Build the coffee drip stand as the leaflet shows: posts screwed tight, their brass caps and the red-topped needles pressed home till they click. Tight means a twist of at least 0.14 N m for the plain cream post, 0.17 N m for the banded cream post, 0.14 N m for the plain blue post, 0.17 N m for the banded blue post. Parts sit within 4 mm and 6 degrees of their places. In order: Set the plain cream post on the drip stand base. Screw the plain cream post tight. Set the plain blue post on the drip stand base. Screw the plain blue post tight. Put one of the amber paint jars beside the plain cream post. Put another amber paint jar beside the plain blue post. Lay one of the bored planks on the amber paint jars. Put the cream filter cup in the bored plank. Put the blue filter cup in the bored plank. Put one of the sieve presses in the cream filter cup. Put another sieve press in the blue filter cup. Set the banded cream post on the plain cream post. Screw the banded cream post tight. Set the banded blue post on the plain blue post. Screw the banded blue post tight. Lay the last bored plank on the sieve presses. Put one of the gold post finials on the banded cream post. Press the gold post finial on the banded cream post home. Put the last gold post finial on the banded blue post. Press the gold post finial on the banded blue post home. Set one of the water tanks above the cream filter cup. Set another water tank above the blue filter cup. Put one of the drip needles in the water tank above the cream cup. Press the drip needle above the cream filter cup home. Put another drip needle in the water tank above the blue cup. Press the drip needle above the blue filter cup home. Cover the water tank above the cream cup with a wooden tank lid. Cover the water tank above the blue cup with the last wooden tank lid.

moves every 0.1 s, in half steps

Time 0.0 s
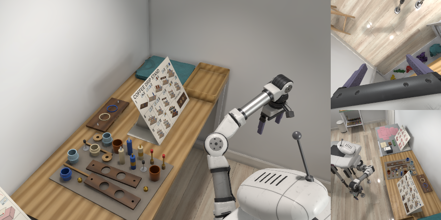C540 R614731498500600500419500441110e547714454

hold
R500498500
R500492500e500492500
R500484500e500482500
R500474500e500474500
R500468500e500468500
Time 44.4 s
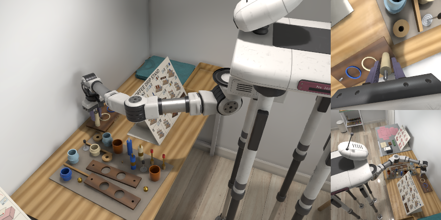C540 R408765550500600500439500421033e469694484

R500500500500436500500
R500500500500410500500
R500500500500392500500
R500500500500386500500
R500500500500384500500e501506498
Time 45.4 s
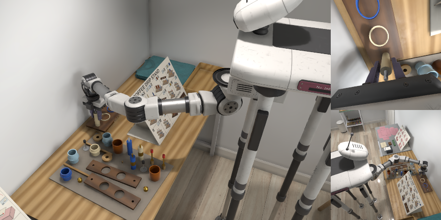C540 R408765550500600500593500462033e469695483

R500500498500384500500
R500500500500384500500
R500500500500396500500
R500500500500418500500e502510500
R500500500500448500500
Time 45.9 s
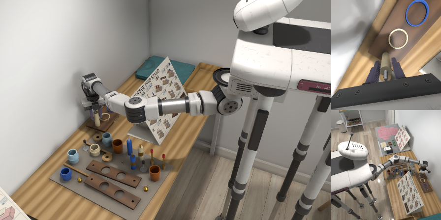C540 R408765550500600500591500542033e469695483

R500500500500476500500
hold
R500500500500500500500
hold
R500500500500500500467
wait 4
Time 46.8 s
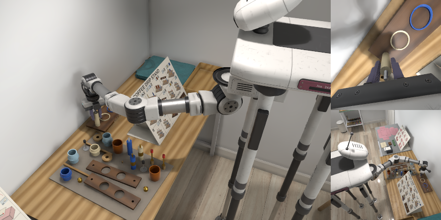C540 R408765550500600500586500551029e469696483

hold
R500500500500504500500
R500502500500522500500
R500506500500546500500
R500506500500578500500
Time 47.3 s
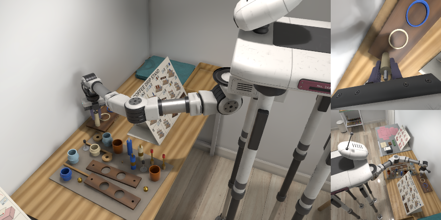C540 R408765550500600500590500543024e469696484

R500506500500600500500
R500506500502614500500
R500506500502616500500
R500506500500616500500
R500506500500616500500
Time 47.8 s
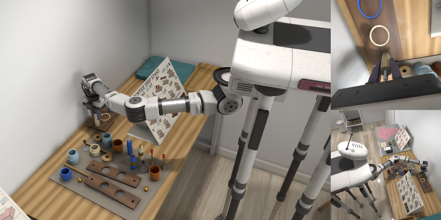C540 R408765550500600500585500448024e469695484

R500506500502616500500
R500506500502616500500
R500506500500616500500
R500506500500618500500
R500506500502618500500
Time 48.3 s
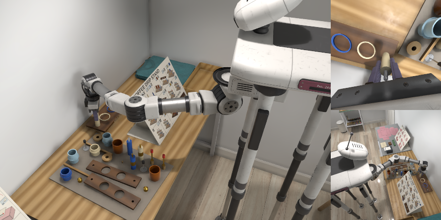C540 R408765550500600500502500400024e469695484

R500506500500614500500
R500504500500598500500
R500504500502572500500
R500504500500542500500
R501504498500518500500
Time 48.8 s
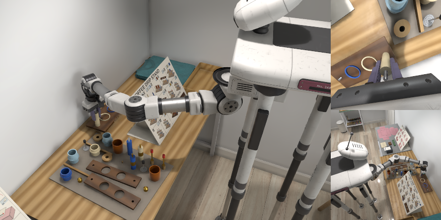C540 R408765550500600500437500422024e469694484

hold
hold
R502504500500502500513
hold
hold
hold
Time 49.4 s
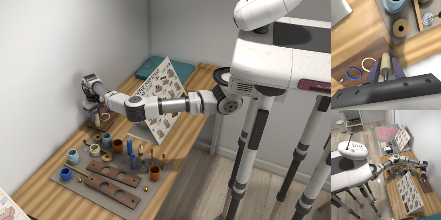C540 R408766550500600500435500424033e469694484

hold
hold
R498488500
R498468500
R501440498
R504414493500498500500
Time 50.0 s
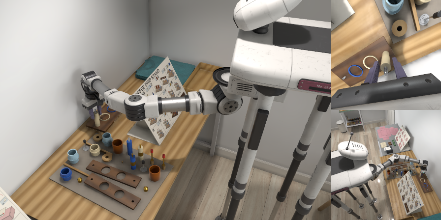C540 R408760550500600500435500424037e469691483

R515410476500494500500
R531424450500488498500e511470432
R546454424500480498500e521482403
R555476409500476500500
R562492406500476500504
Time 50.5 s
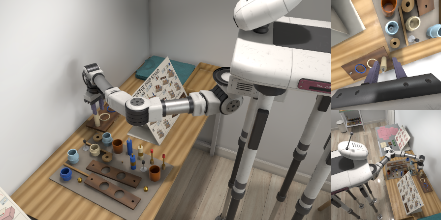C540 R417744536499600500445500417037e473683464

R569502406500476498500
R572506410501474498500
R576510413501474498500
R584512419500474498500
R590516428500474498500
